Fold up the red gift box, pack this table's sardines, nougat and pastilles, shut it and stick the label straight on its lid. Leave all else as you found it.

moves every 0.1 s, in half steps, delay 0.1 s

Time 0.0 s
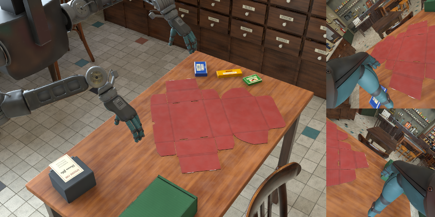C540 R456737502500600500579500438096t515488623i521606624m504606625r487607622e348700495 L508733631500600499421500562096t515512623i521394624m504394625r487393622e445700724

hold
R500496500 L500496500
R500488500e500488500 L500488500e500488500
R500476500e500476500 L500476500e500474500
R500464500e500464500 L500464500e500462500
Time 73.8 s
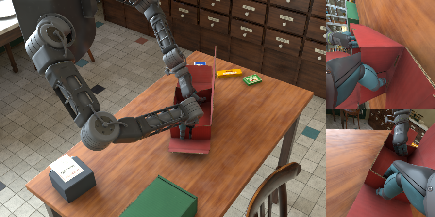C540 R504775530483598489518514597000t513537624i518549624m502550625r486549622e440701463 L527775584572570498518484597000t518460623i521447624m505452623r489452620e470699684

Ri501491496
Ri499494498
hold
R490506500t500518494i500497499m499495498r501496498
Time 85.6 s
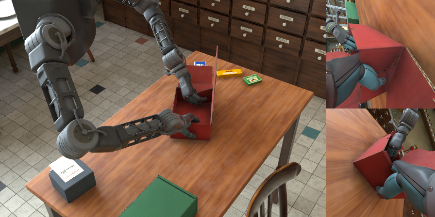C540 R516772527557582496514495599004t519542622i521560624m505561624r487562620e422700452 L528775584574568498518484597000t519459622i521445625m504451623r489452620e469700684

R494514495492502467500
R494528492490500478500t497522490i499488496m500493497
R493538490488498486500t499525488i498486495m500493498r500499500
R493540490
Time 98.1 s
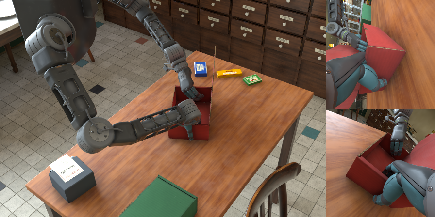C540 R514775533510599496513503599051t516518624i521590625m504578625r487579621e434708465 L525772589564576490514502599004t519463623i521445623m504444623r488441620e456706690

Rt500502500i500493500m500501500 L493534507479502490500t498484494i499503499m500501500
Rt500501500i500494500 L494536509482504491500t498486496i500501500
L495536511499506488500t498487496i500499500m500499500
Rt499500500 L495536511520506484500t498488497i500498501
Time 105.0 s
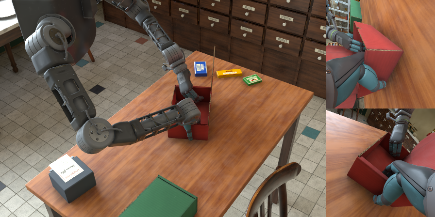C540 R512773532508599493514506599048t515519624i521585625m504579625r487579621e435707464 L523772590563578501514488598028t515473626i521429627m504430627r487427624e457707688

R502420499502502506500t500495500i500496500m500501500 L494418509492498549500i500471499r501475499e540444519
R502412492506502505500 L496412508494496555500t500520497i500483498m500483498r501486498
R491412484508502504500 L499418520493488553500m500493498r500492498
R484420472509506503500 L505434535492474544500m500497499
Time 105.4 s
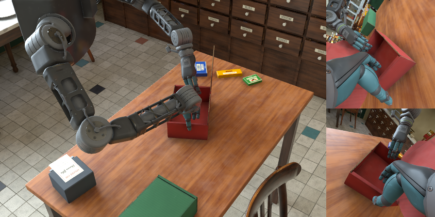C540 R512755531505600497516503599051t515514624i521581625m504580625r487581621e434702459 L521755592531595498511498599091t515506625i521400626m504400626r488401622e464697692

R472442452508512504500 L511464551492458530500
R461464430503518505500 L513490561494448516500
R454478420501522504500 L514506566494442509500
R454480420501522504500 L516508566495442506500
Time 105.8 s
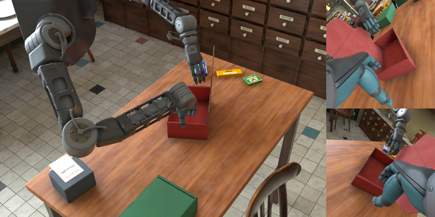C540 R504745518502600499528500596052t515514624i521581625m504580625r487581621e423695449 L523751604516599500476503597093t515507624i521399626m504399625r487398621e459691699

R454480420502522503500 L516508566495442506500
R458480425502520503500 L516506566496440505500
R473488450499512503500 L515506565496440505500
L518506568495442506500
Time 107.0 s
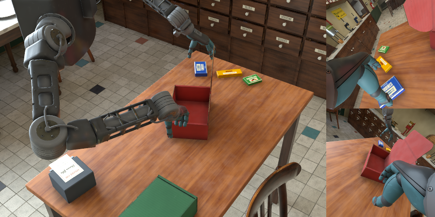C540 R496741504500600500540500592052t515514624i521581625m504580625r487581621e410684441 L533757646501600500400501509093t515507624i521399626m504399625r487398621e445685709

L503552515498486501500
hold
hold
L500500500
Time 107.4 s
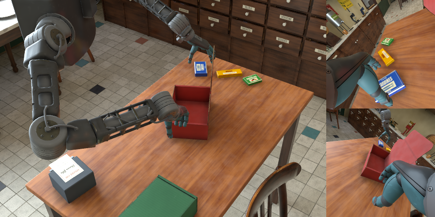C540 R496741504500600500540500592052t515514624i521581625m504580625r487581621e410684441 L533763648500600499400500502093t515507624i521399626m504399625r487398621e444688708

hold
hold
L501500497
L502500496
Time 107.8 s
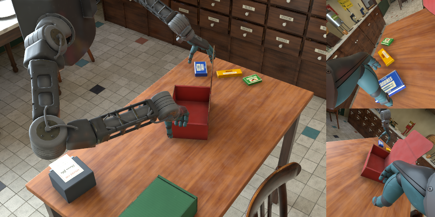C540 R496741504500600500540500592052t515514624i521581625m504580625r487581621e410684441 L533764648500600500400500502093t515507624i521399626m504399625r487398621e444689708

hold
hold
hold
L498528504t500487500i500511500m500512500r500513500
L497554507
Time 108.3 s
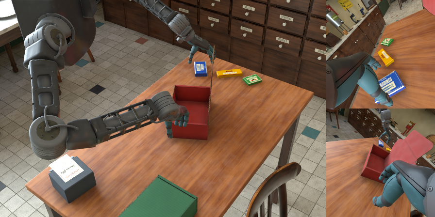C540 R496741504500600500540500592052t515514624i521581625m504580625r487581621e410684441 L533764647500600500400500502092t515507624i521400626m504399625r487399621e444690707

L495564503500502500500t500489500i500509499m500512500r500512500
L497552502t500489500i500508499m500512500r500512500
L498530501t500487500i500510500m500512500r500512500
L501510502t500488500i500512500m500512500r500512500
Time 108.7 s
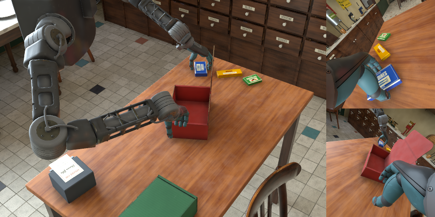C540 R496741504500600500540500592052t515514624i521581625m504580625r487581621e410685441 L532776648500600500400500503060t515491625i521414625m504416625r487416621e443695705

Lt500499500i501500500m500500499r501500500
Lt500493499i500500499m500500499r501500500
Lt499486498i500502499m500500499r500501500
Lt500484499i499505500m500503500r500501500
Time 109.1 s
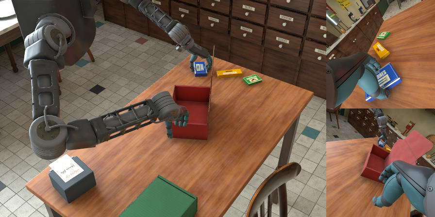C540 R496741504500600500540500592052t515514624i521581625m504580625r487581621e410685441 L532776648500600500400500503056t516489624i521417625m504418625r488419622e443695705

Lt500484499i500508500m500506500r500502500
Li500509500m500507500
hold
L500496500t499485498m501506499
L500470500
L500436500
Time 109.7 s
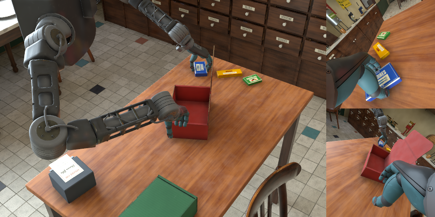C540 R496741504500600500540500592052t515514624i521581625m504580625r487581621e410685441 L532774648500600500400500503055t515489625i521418625m504418626r488418622e443694706

L499408496500506500500
L494400485501516502500
L483418461501534502500
L473444439500552500500
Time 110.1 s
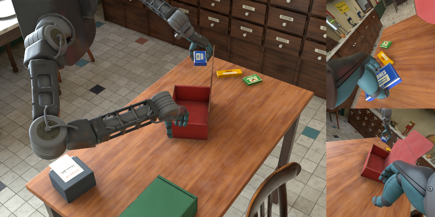C540 R496741504500600500540500592052t515514624i521581625m504580625r487581621e410684441 L531755644500600500401500515055t515489624i521418625m504419626r488418622e444683710

L466468429500560500500
L467478428500562500500
R500500500 L468484429499562503500
L470484428499562503500
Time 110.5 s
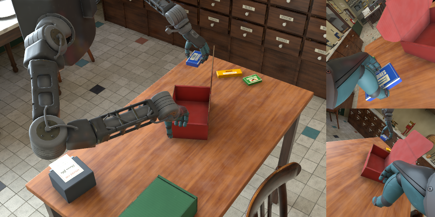C540 R496741504500600500540500592052t515514624i521581625m504580625r487581621e410685441 L524750629500600500417500556055t515489624i521418625m504419626r488418622e447681710

L468484425500562500500
L468484422500564500500
L471486416500564500500
L475488410500562500500
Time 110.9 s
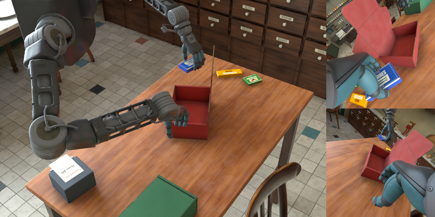C540 R496741504500600500540500592052t515514624i521581625m504580625r487581621e410684441 L518747613500600500451500587055t515489624i521418625m504419626r488418622e453687705

L480490400500558500500
L484494392500554500500
L489498389500550500500
L493502391500546500500
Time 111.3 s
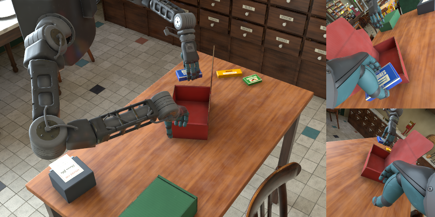C540 R496741504500600500540500592052t515514624i521581625m504580625r487581621e410684441 L514745591500600500489500599055t515489624i521418625m504419626r488418622e465698690

L497512393500542500500
L499528403500536500500t501484498
L507562437500524500500
L516592474500510500500e507524457
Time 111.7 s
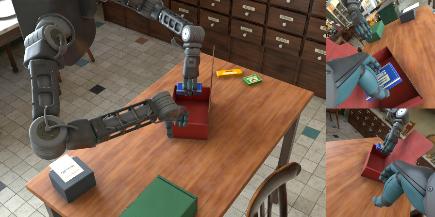C540 R496741504500600500540500592052t515514624i521581625m504580625r487581621e410684441 L514752571500600500515500599055t516489624i521418625m504418626r488418622e475705671

L519608496
L520602501500500500500
L513576498
L506548498
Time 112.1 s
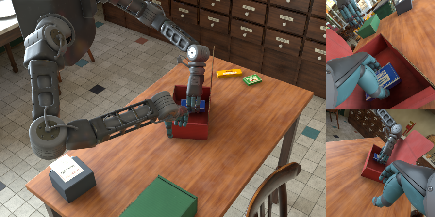C540 R496741504500600500540500592052t515514624i521581625m504580625r487581621e410685441 L518773571499600500516500599055t516489624i521418625m504418626r488419622e473710665

L501522502
hold
hold
Lt500488499i500506499m500504499
Lt500496500i500502500m500501500r500501500
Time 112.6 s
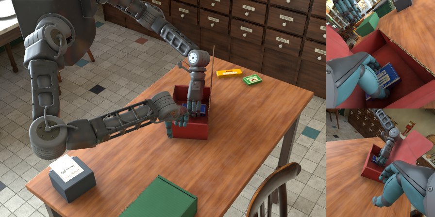C540 R496741504500600500540500592052t515514624i521581625m504580625r487581621e410685441 L518775571500600499515501599055t516489624i521418625m504418625r488419622e473711664

Lt500501500i500499500m500499500r500499500
Lt500503500i500497500m500497500r500496500
Lt500505500i500495500m500494500r500494500
Lt500512500i500487500m500487500r500488500
Lt499509500i500486500m500486500
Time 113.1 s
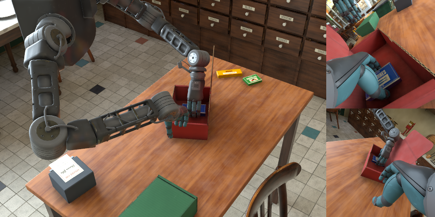C540 R496741504500600500540500592052t515514624i521581625m504580625r487581621e410685441 L518775571500600500515500599063t516493625i521415625m504415625r488414622e473711664

Li500487499m500487500
L499496498i500498500
L494468492i500503500
L491436484t500499500i500505500m500501500
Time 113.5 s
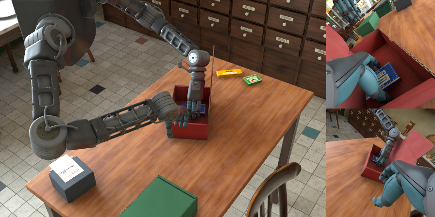C540 R496741504500600500540500592052t515514624i521581625m504580625r487581621e410685441 L518775571500600500515500599084t515501625i521402625m504401625r488406622e473710664

L487410487t500499500m500505500
L482400495
L480400509500498500500m500504500
L481412525
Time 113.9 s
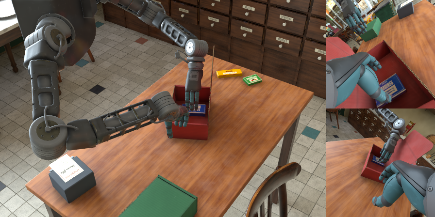C540 R496741504500600500540500592052t515514624i521581625m504580625r487581621e410685441 L515756568500600500515500599079t515500625i521406625m504405625r488406622e476705669

L491444557500498500500
L501478589500496500500e475468573
L506496605501494502500
L506500608499494503500
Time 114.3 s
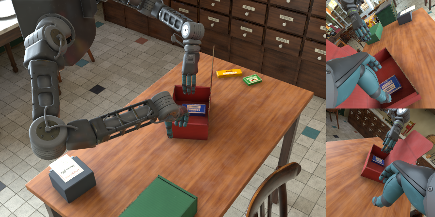C540 R496741504500600500540500592052t515514624i521581625m504580625r487581621e410684441 L513745582501600500513500599078t515500625i521406625m504406625r488406622e471699683

L511500604499494503500
L516502605500494500500
L525502604500496500500
L535504600501494502500
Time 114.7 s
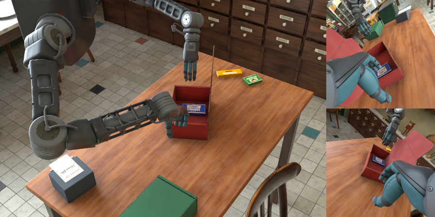C540 R496741504500600500540500592052t515514624i521581625m504580625r487581621e410684441 L516745604500600499508501600078t515500625i521406625m504406625r488406622e462692697

L545506593501494502500
L552508590500494500500
L557508587500494500500
L562510583501494502500
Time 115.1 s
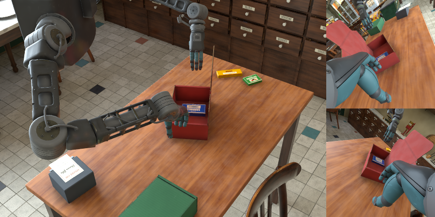C540 R496741504500600500540500592052t515514624i521581625m504580625r487581621e410684441 L526746624500600499504501600078t515500625i521406625m504406625r488406622e459688701

L571512572501492502500
L583514557502492499500
L593518533502490499500
L600522511502490499500e563516437
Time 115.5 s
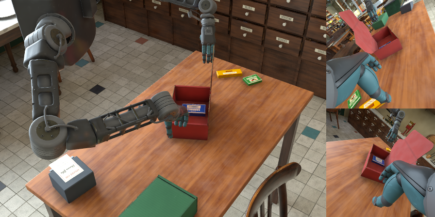C540 R496741504500600500540500592052t515514624i521581625m504580625r487581621e410684441 L542749639500600500498500600078t515500625i521406625m504406625r488406622e465691695

L602524493502492499500e573510423
L599528485502492499500
L573554486502494499500
L541574489502496499500
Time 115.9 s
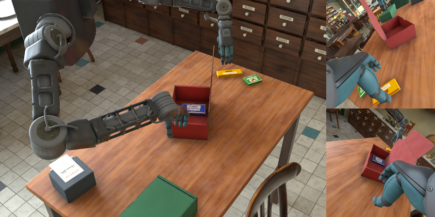C540 R496741504500600500540500592052t515514624i521581625m504580625r487581621e410685441 L562755638499600499492501600078t515500625i521406625m504406625r488406622e480693677

L515558494
hold
hold
hold
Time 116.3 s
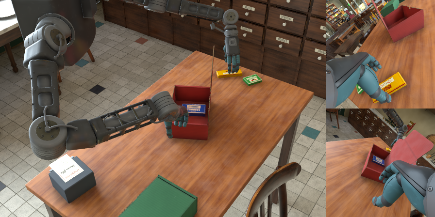C540 R496741504500600500540500592052t515514624i521581625m504580625r487581621e410685441 L566764637500600500491500600078t515500625i521406625m504406625r488406622e482694672

L501528502t500495500i500508500m500506500r500505500
L503556505t500489500i500514500m500512500r500511500
L502562503t500489500i500514500m500512500r500511500
L503550501t500489500i500513500m500512500r500512500
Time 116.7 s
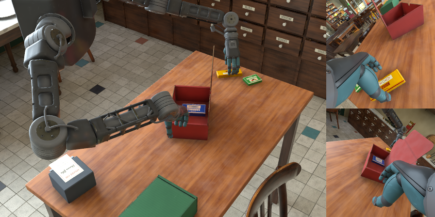C540 R496741504500600500540500592052t515514624i521581625m504580625r487581621e410685441 L566772638500600500491500600062t515493625i521417625m504415625r488413622e484696666

L501528502500500500500t500490500i500512500m500512500r500512500
L500510500t500490500i500511500m500512500r500512500
Lt500490499i500504500m500510500r500511500
L497508502t500501500i499501500m500499500
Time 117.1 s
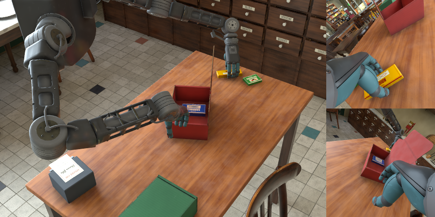C540 R496741504500600500540500592052t515514624i521581625m504580625r487581621e410685441 L567776638500600500491500600042t515485625i522427626m504428625r488427622e486696662

Lt500495499i499503499m500500499r500501500
Lt500489498i499506499m500501499r500502499
Lt500485497i500508498m500503499r500503499
Lt500486498r500503499
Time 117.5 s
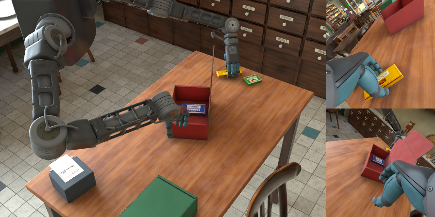C540 R496741504500600500540500592052t515514624i521581625m504580625r487581621e410685441 L567776638500600499491501600041t516484624i521428625m504428625r487429622e486696662

Lt499486498i500510498m500505499
L495502503
L495476503
L495442503
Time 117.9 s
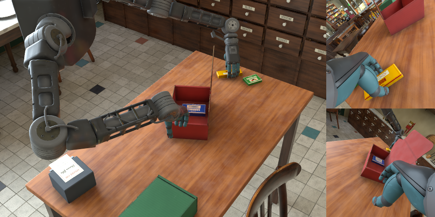C540 R496741504500600500540500592052t515514624i521581625m504580625r487581621e410685441 L566776638500600500491500600039t516483624i521429625m504429625r487430622e485696664

L495410503
L486400505e473476577
L455416509500504500500
L421440513500506500500
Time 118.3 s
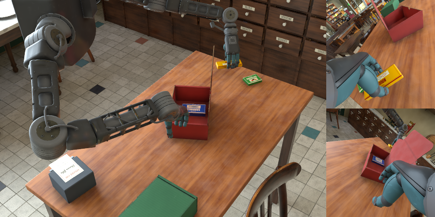C540 R496741504500600500540500592052t515514624i521581625m504580625r487581621e410685441 L564758639500600500491500600039t515483624i521429625m504429625r487430622e478693680

L400462513498508501500
L394472505498510501500
L399476484498510501500
L407480460498510501500
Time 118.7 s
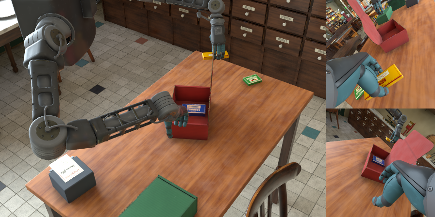C540 R496741504500600500540500592052t515514624i521581625m504580625r487581621e410685441 L543750640500600501497499600039t515483624i521429625m504429625r487430622e463689698

L419486435498508501500e473482528
L430490419498508501500
L440488413500508500500
L442490409500506500500
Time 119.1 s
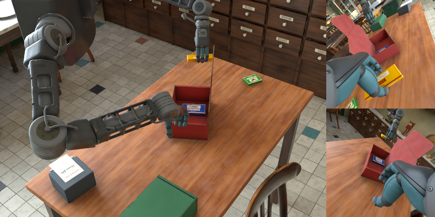C540 R496741504500600500540500592052t515514624i521581625m504580625r487581621e410685441 L527747626500600500503500600039t515483624i521429625m504429625r487430622e460688701

L447492405498506501500
L455494402498506501500
L466494397499506498500
L475498393499504498500
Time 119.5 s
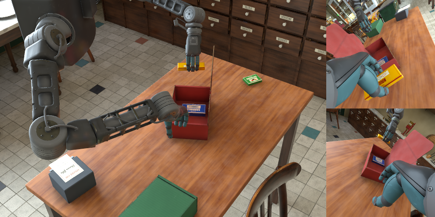C540 R496741504500600500540500592052t515514624i521581625m504580625r487581621e410685441 L516745606499600500508500600039t515483624i521429625m504429625r487430622e464693695

L484500392500504500500
L488500391500504500500
L490500390499504498500
L491500392499504498500
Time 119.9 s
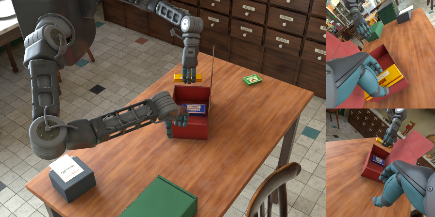C540 R496741504500600500540500592052t515514624i521581625m504580625r487581621e410685441 L513745583500600500511500599039t515483624i521429625m504429625r487430622e472701680

L490500393500504500500e540518417
L490502393498504501500e536514415
L493516398
L497536410499504498500
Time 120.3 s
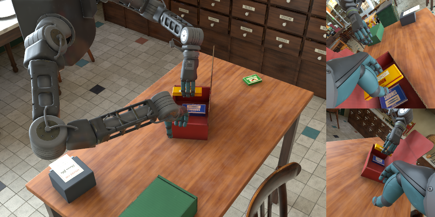C540 R496741504500600500540500592052t515514624i521581625m504580625r487581621e410685441 L511746560499600500514500599039t515483624i521429625m504429625r487430622e479705661

L503566444
L511592478
L515606497
L514600500
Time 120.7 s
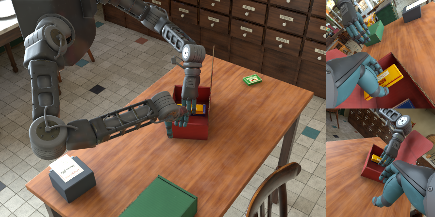C540 R496741504500600500540500592052t515514624i521581625m504580625r487581621e410685441 L512762550500600500515500599039t515483624i521429625m504429625r487430622e478710652

L509576499
L504548499
L503522501
L501506502500500500500
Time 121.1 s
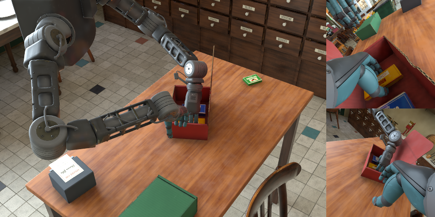C540 R496741504500600500540500592052t515514624i521581625m504580625r487581621e410685441 L514775550500600500515501599039t515484624i521430625m504429625r487430622e476713649

hold
Li499507499
Lt499489499i500505500m500503500r500501500
Lt500496500i500502500m500501500
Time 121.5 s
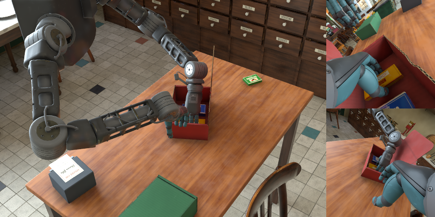C540 R496741504500600500540500592052t515514624i521581625m504580625r487581621e410685441 L514775550500600500515501599039t515484624i521430625m504429625r487430622e476713649

L499498506t500501500i500499500m500499500r500499500
L497470517t500503500i500497500m500497500r500497500
L498436528t500505500i500495500m500495500r500494500
L499408534t500515499i500480500m500482500r500480500
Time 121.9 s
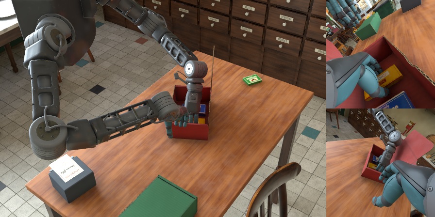C540 R496741504500600500540500592052t515514624i521581625m504580625r487581621e410685441 L513771552500600500515500599044t515487624i521427625m504427625r487428622e476711653

L494402538t500521500i500477501m500476501r500479501e515466553
L488402542t500515500i500479500m500480500r501483500
L490410553502498499500m500488500r500488499
L498442574501494497500r500493499
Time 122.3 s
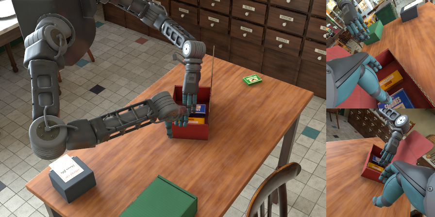C540 R496741504500600500540500592052t515514624i521581625m504580625r487581621e410685441 L512751560500600499515500599088t515506625i521403626m504404626r488406622e478705665

L504476594502490496500
L506496608502490496500
L507500609501490494500
L509500608500490493500
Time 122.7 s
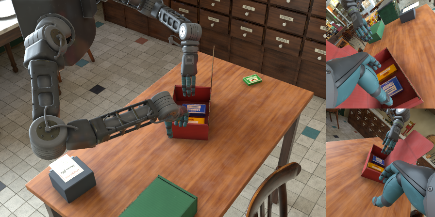C540 R496741504500600500540500592052t515514624i521581625m504580625r487581621e410685441 L513745580504600500509499600090t515506625i521401626m504400626r487400622e471700683

L509500608500490493500
L516500608503488493500
L528504604503486493500
L541506595502486492500
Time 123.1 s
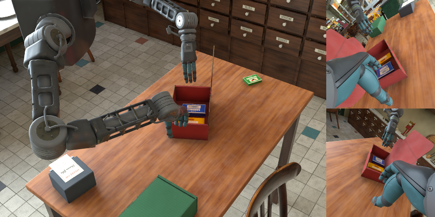C540 R496741504500600500540500592052t515514624i521581625m504580625r487581621e410685441 L516745603510600502500498600090t515506625i521401626m504400626r487400622e460691699

L552508590502484489500
L565510584501482487500
L574514576501482487500
L586512558502482489500
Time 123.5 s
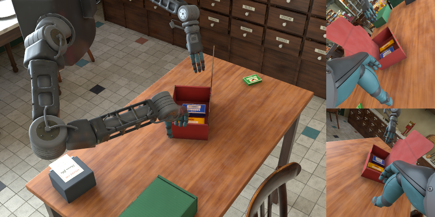C540 R496741504500600500540500592052t515514624i521581625m504580625r487581621e410685441 L528747622517598504488498599090t515506625i521401626m504400626r487400622e455686704

L595512536502484489500e525510480
L603512512500486490500e542524462
L606512495502488492500
L606512485502488492500
